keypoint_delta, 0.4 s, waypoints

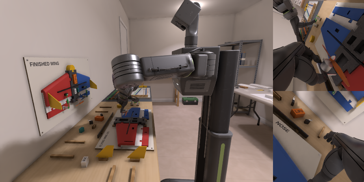R -94 336 1042, 0 100 0, -100 0 8, 81, tips 13 -31 90, 18 109 90, 3 110 91, -11 110 88, -25 103 72. L -102 309 808, -36 93 8, -9 5 -99, 15, tips 13 -19 104, 13 -56 105, 5 -38 53, -9 -35 47, -18 -35 43. Base. Camera 426, -1 23 97, 100 3 0

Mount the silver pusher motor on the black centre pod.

R500500500t500500500i500500500m500500500r500500500l499501498 L617512504507501526505500496t501482495i502518494m500500500r500500500l500500500 B500500500
